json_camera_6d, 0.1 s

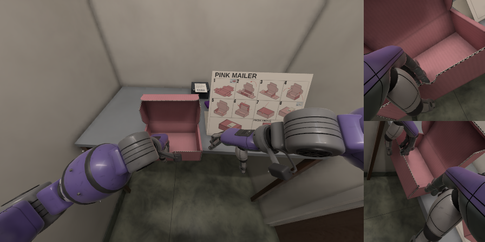R 143 117 395, 1 73 68, -66 -51 55, 96, tips 15 -12 123, 21 104 125, 4 107 125, -13 107 122. L -64 132 474, 7 72 69, 0 69 -72, 25, tips 15 -27 124, 21 -67 125, 4 -67 125, -12 -68 122. Base. Head 4 44. Camera 475, 0 -72 -69
{"right": {"position": [0.143, 0.117, 0.395], "rotation": [-0.750, 0.454, -0.482, -0.662, -0.508, 0.551], "gripper": 0.096, "thumb": [0.015, -0.012, 0.123], "index": [0.021, 0.104, 0.125], "middle": [0.004, 0.107, 0.125], "ring": [-0.013, 0.107, 0.122]}, "left": {"position": [-0.064, 0.132, 0.474], "rotation": [0.997, -0.053, -0.051, 0.000, 0.694, -0.720], "gripper": 0.025, "thumb": [0.015, -0.027, 0.124], "index": [0.021, -0.067, 0.125], "middle": [0.004, -0.067, 0.125], "ring": [-0.012, -0.068, 0.122]}, "base": [0.000, 0.000, 0.000], "head": [0.061, 0.766]}

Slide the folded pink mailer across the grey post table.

{"right": {"position": [0.143, 0.118, 0.395], "rotation": [-0.750, 0.454, -0.482, -0.662, -0.508, 0.551], "gripper": 0.096, "thumb": [0.015, -0.012, 0.124], "index": [0.021, 0.105, 0.125], "middle": [0.004, 0.107, 0.125], "ring": [-0.013, 0.107, 0.122]}, "left": {"position": [-0.064, 0.132, 0.474], "rotation": [0.997, -0.053, -0.053, -0.001, 0.694, -0.720], "gripper": 0.022, "thumb": [0.015, -0.030, 0.124], "index": [0.021, -0.064, 0.125], "middle": [0.004, -0.064, 0.125], "ring": [-0.013, -0.064, 0.122]}, "base": [0.000, 0.000, 0.000], "head": [0.061, 0.766]}
